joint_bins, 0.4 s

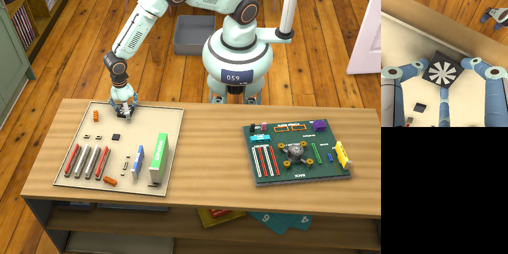R joints 53 51 84 5 43 -139, 347 -467 23, 0 0 -100, 13 99 0, 66, tips 0 -40 147, 36 21 147, -36 20 147. Torso joints 320. Base. Camera 1472 -49 1176, -67 -9 -74, -9 100 -4

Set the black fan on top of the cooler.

128 128 128 128 128 128 87 128 131 127 122 124 127 134 125 127 128 128 128 128
